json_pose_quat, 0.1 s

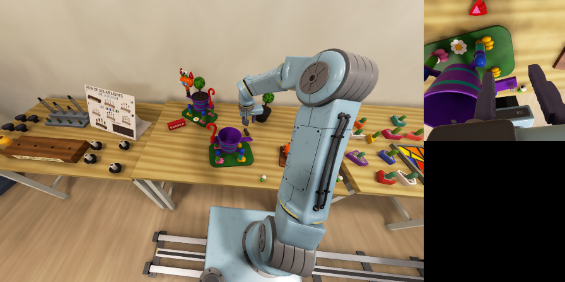R 565 75 191, 4 -11 -99, 17 -98 11, 38. Base. Camera 16 192 693, 63 6 -78, 10 -100 0
{"arm": {"position": [0.565, 0.075, 0.191], "rotation": [0.055, 0.995, 0.086, 0.014], "gripper": 0.038}, "base": [0.000, 0.000, 0.000]}

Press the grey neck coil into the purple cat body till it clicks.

{"arm": {"position": [0.595, 0.062, 0.153], "rotation": [0.051, 0.991, 0.111, -0.054]}}
